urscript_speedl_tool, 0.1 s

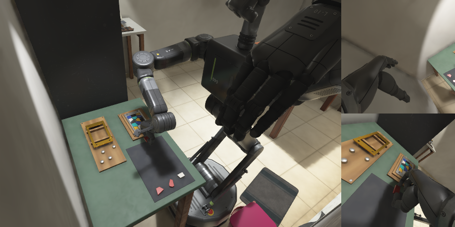R -65 712 641, -2 100 2, -53 -3 84, 11, tips 18 28 107, 17 65 108, 6 44 65, -10 41 58, -22 40 53. L 133 179 229, 0 100 0, 85 0 52, 96, tips 15 12 123, 21 -106 124, 4 -106 125, -13 -107 122, -28 -104 102. Base. Camera 756, 4 65 76, 100 -6 0

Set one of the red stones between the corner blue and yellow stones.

speedl(in_tool([0.017, 0.186, 0.007, 0.00, 0.00, 1.44]), a=5) # right
rq_move(255) # right
set_thumb([0.000, 0.000, 0.000]) # right
set_index([0.000, 0.000, 0.000]) # right
set_middle([0.000, 0.000, 0.000]) # right
set_ring([0.000, 0.000, 0.000]) # right
set_little([0.000, 0.000, 0.000]) # right
speedl(in_tool([0.000, 0.000, 0.000, 0.00, 0.00, 0.00]), a=5) # left
rq_move(0) # left
set_thumb([0.000, 0.000, 0.000]) # left
set_index([0.000, 0.000, 0.000]) # left
set_middle([0.000, 0.000, 0.000]) # left
set_ring([0.000, 0.000, 0.000]) # left
set_little([0.000, 0.000, 0.000]) # left
set_base([0.000, 0.000, 0.00])
